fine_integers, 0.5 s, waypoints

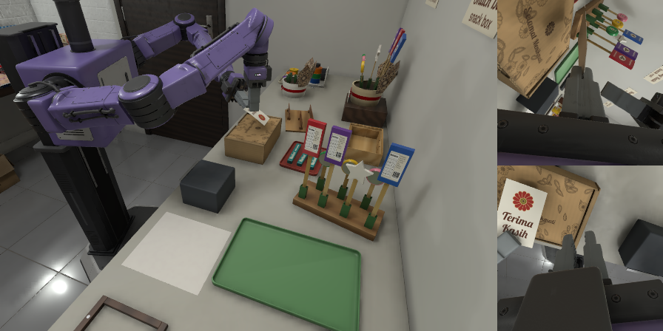R 571 -77 197, 0 0 -100, 20 -98 0, 14. L 547 32 148, 52 -78 -35, 40 -14 91, 0. Base. Camera 581 -822 523, -2 80 -60, 100 4 2
57084,-7651,19690,31236,3136,19,1362,54681,3193,14794,17600,7917,2171,30,0,0,0

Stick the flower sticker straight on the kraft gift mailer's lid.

60190,206,12054,31315,3150,-211,1361,54238,3171,9730,17569,7996,2228,134,0,0,-2
